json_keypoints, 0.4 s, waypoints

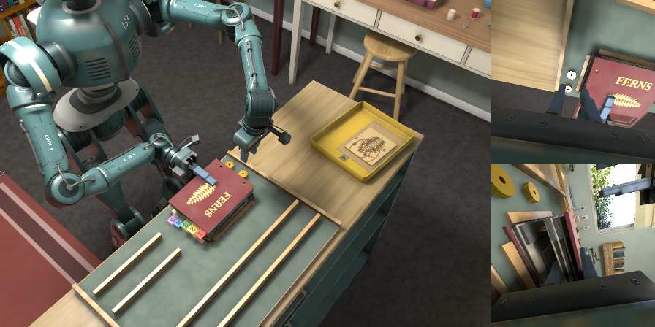R 506 -33 63, 99 2 -12, 12 0 99, 26. L 551 75 137, -17 0 -99, 1 -100 0, 29. Base. Camera 1084 -568 1085, -42 49 -76, 76 64 0
{"right": {"points": [386.8, -35.9, 76.8, 503.3, -33.2, 40.3, 508.6, -33.2, 85.7]}, "left": {"points": [570.9, 75.1, 255.1, 550.8, 51.0, 136.8, 550.4, 99.8, 136.9]}, "base": [0.0, 0.0, 0.000]}

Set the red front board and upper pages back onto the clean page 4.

{"right": {"points": [388.5, -35.2, 76.4, 504.5, -33.3, 39.4, 510.2, -33.2, 80.7]}, "base": [0.0, 0.1, 0.000]}
